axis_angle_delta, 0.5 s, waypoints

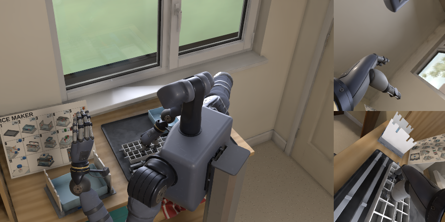R 402 -283 51, 0 0 -100, 55 83 0, 15, tips 15 26 124, 15 68 125, 6 44 65, -10 40 58, -21 40 53. L 393 167 589, 73 -49 47, 56 4 -83, 96, tips 15 12 123, 21 -106 124, 4 -106 125, -13 -107 122, -28 -104 102. Base. Camera -402 930 1532, 39 -66 -64, -85 -53 3

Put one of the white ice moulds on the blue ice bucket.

right position: 1.4 4.3 8.4; rotation: -0.41 0.81 0.42 0.1; gripper: 0.0; thumb: 0.1 1.9 -0.5; index: 0.2 -2.0 -0.6; middle: 0.0 0.1 -0.3; ring: 0.0 0.0 -0.1; little: 0.0 0.0 0.0
left position: -0.1 0.0 0.0; rotation: -0.15 0.13 -0.98 0.2
base: 0.1 0.0 0.0
